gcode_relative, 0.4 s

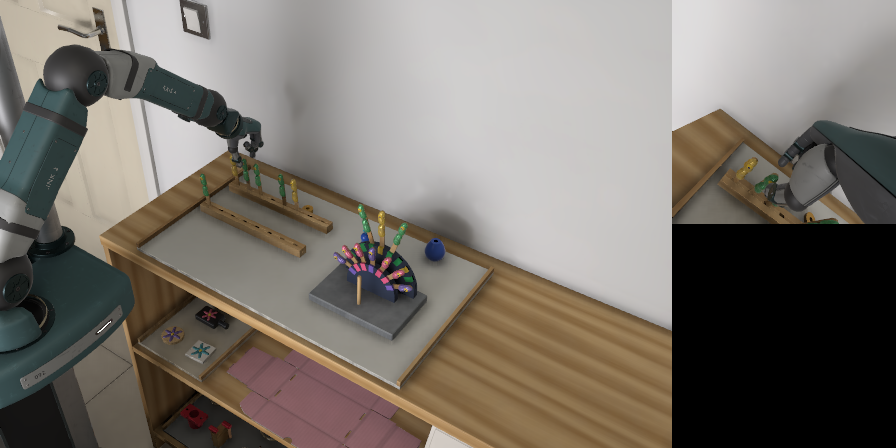R -5 664 123, -8 7 -99, 4 100 7, 16, tips 15 25 124, 15 68 126, 7 43 75. Base. Camera 1011 -406 1075, -46 64 -62, 82 58 0

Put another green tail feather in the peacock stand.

G91 G1 X-0.9 Y0.7 Z-8.3 A0.0 B0.0 C0.0 S16.2
